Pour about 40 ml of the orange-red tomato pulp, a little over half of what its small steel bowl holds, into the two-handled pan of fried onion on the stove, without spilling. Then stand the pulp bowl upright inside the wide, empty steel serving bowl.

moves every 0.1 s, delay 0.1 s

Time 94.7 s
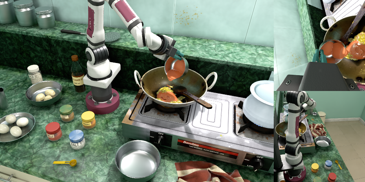C537 R542614460560558555457582462004

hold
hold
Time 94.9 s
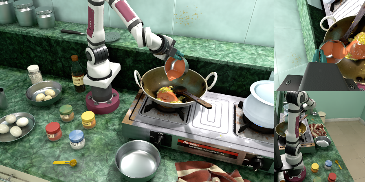C537 R542614460560558555457581462004

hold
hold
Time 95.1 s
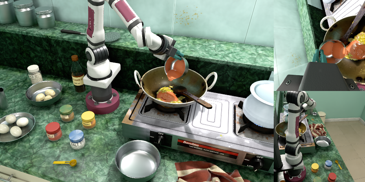C537 R542614460560558555457581462004

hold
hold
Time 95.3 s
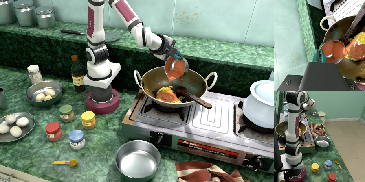C537 R542614460560558555457581462004

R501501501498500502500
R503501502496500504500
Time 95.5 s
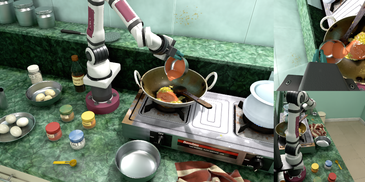C537 R542614460560558555457581462004

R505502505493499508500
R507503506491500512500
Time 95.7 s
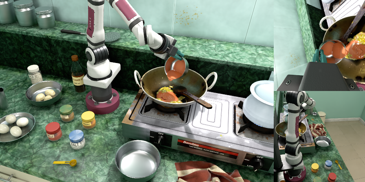C537 R543614461557563553453578458004

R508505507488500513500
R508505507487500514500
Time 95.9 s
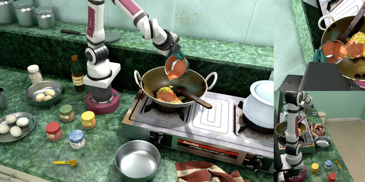C537 R545615462551572548446570453004

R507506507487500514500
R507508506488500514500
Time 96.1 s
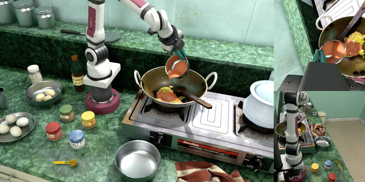C537 R546617464543581540440559446004

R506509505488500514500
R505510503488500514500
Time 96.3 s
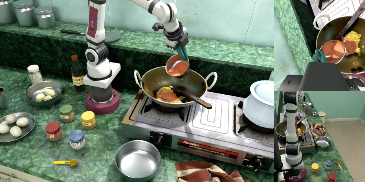C537 R548618465534588533434547441004

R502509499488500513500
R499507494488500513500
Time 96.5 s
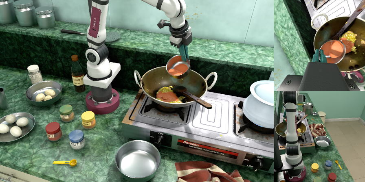C537 R549621465525594525430535438004

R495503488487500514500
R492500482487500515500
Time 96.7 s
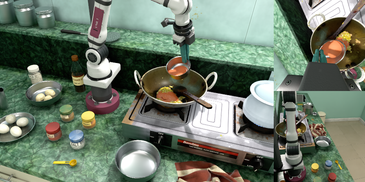C537 R548622464516597516427522435004

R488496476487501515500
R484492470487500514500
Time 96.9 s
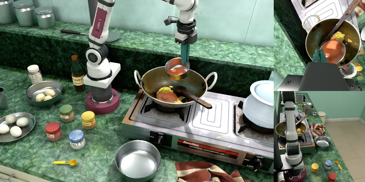C537 R546621459505600507426508434004

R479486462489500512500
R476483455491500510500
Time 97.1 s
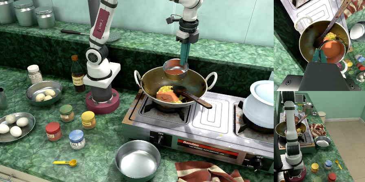C537 R543619453496600498425495434004

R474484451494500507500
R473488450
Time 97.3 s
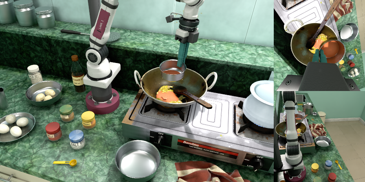C537 R538616443490599493426487434004

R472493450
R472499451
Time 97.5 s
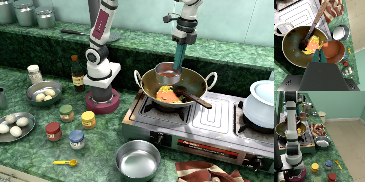C537 R532613433488599492426486434004

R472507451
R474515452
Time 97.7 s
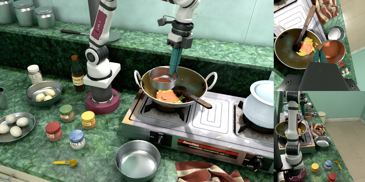C537 R527614423488599492426486434004

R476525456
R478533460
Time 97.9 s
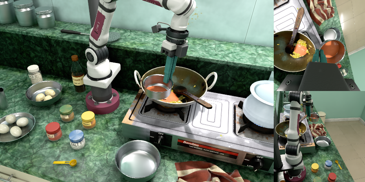C537 R522617413488599492426486434004

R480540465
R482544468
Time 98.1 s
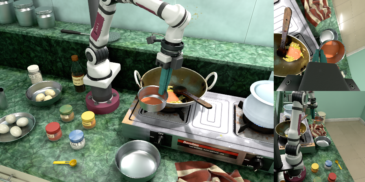C537 R518623407488599492426485434004

R483545470
R483545471499500500500
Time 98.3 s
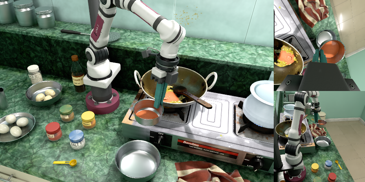C537 R514634399488599492426485434004

R484546471
R484546471
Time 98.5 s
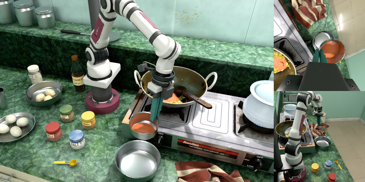C537 R511643393487599491426485434004

R484545471
R485541474
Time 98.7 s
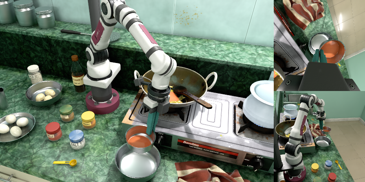C537 R507653387487599492426485434004

R489531480
R493520487
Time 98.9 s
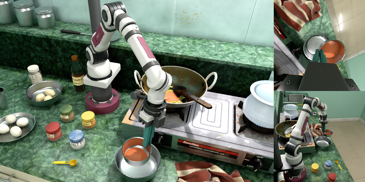C537 R504661382487599492426485434004

R496510494
hold
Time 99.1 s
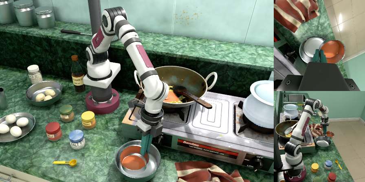C537 R503664379487599491426485434004

hold
hold
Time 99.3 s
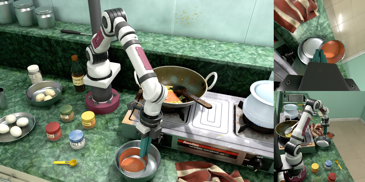C537 R503665379488599491426485434004

hold
hold
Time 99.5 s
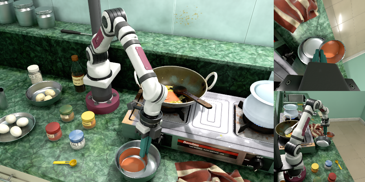C537 R503665379488599491426485434004

hold
hold
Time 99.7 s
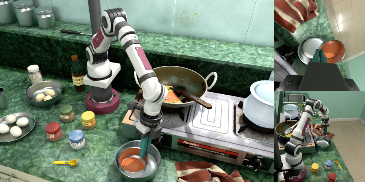C537 R503665379488599491426485434004

R500500500500500501500
hold
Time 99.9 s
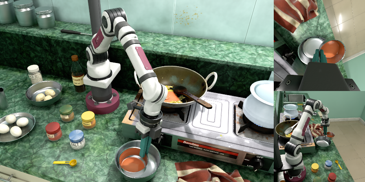C537 R503665379488599491426485434004

hold
hold
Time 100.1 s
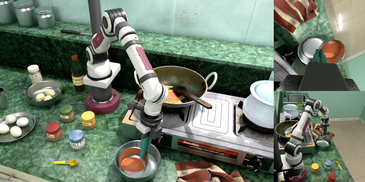C537 R503665379487599491426484434004

hold
hold
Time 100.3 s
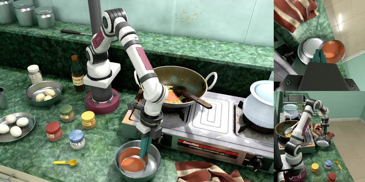C537 R503665379487599491426484434004

hold
hold
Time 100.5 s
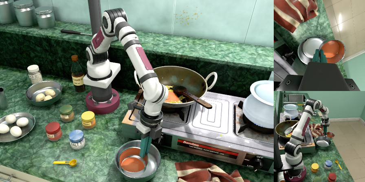C537 R503665379487599491426484434004

hold
hold
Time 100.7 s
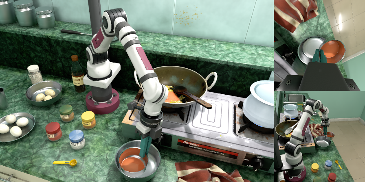C537 R503665379487599491426484434004

hold
hold
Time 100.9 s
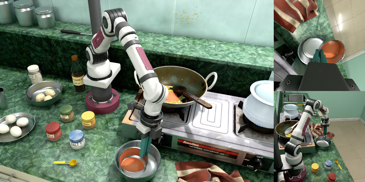C537 R503665379487599491426484434004

hold
hold
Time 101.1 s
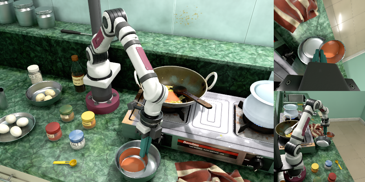C537 R503665379487599491426484434004

hold
hold
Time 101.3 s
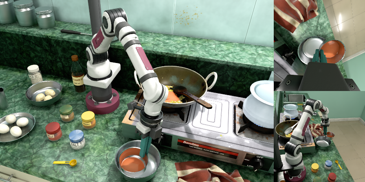C537 R503665379487599491426484434004

hold
hold
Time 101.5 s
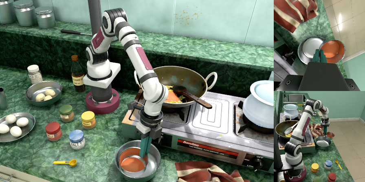C537 R503665379487599491426484434004

hold
hold
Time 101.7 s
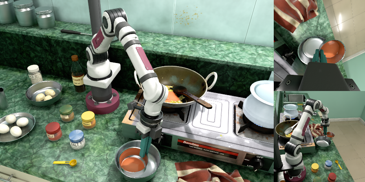C537 R503665379487599491426484434004

hold
hold
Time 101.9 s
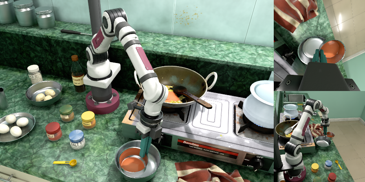C537 R503665379487599491426484434004

hold
hold
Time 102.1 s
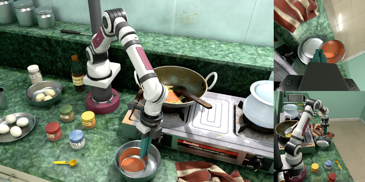C537 R503665379487599491426484434004

hold
hold
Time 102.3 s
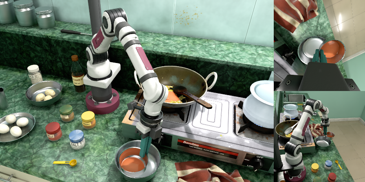C537 R503665379487599491426484434004

hold
hold
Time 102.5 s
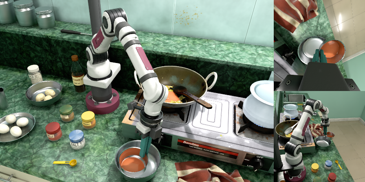C537 R503665379487599491426484434004

hold
hold
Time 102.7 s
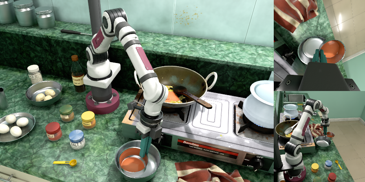C537 R503665379487599491426484434004

hold
hold
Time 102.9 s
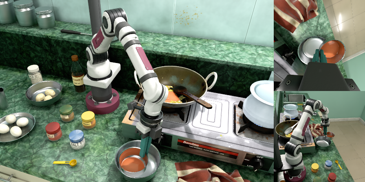C537 R503665379487599491426484434004

hold
hold
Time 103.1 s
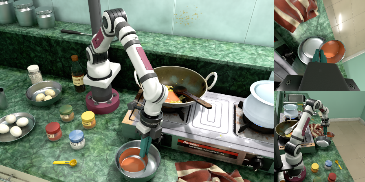C537 R503665379487599491426484434004

hold
hold
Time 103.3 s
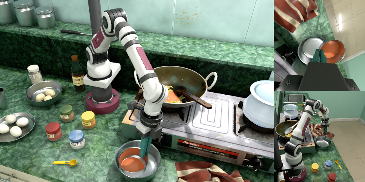C537 R503665379487599491426484434004

hold
hold
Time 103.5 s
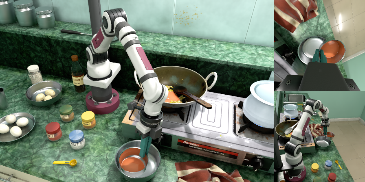C537 R503665379487599491426484434004

hold
hold
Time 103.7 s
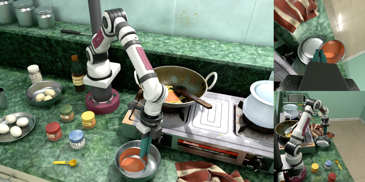C537 R503665379487599491426484434004

hold
hold
